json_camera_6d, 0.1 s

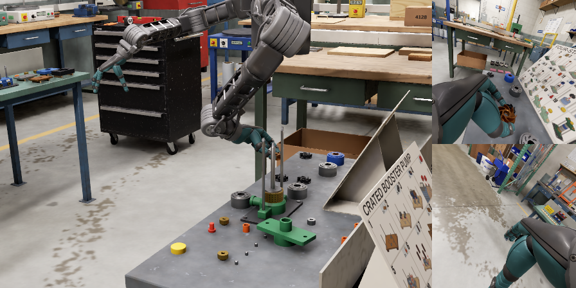R -402 -210 2227, 2 95 30, -100 3 -3, 96, tips 15 -12 123, 21 106 124, 4 106 125, -13 107 122. L 176 28 1743, 72 70 -4, -33 29 -90, 24, tips 15 -19 124, 15 -71 125, 6 -45 63, -10 -43 56. Base. Camera 663, -2 -95 -30
{"right": {"position": [-0.402, -0.210, 2.227], "rotation": [0.036, 0.297, -0.954, -0.999, 0.033, -0.028], "gripper": 0.096, "thumb": [0.015, -0.012, 0.123], "index": [0.021, 0.106, 0.124], "middle": [0.004, 0.106, 0.125], "ring": [-0.013, 0.107, 0.122]}, "left": {"position": [0.176, 0.028, 1.743], "rotation": [0.612, -0.655, -0.444, -0.334, 0.294, -0.895], "gripper": 0.024, "thumb": [0.015, -0.019, 0.124], "index": [0.015, -0.071, 0.125], "middle": [0.006, -0.045, 0.063], "ring": [-0.010, -0.043, 0.056]}, "base": [0.000, 0.000, 0.000]}

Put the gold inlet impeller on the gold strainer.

{"right": {"position": [-0.402, -0.210, 2.227], "rotation": [0.036, 0.297, -0.954, -0.999, 0.033, -0.027], "gripper": 0.096, "thumb": [0.015, -0.012, 0.123], "index": [0.021, 0.106, 0.124], "middle": [0.004, 0.106, 0.125], "ring": [-0.013, 0.107, 0.122]}, "left": {"position": [0.156, 0.015, 1.692], "rotation": [0.589, -0.650, -0.480, -0.399, 0.283, -0.872], "gripper": 0.009, "thumb": [0.016, -0.034, 0.121], "index": [0.017, -0.056, 0.122], "middle": [0.006, -0.044, 0.063], "ring": [-0.010, -0.043, 0.056]}, "base": [0.000, 0.000, 0.000]}
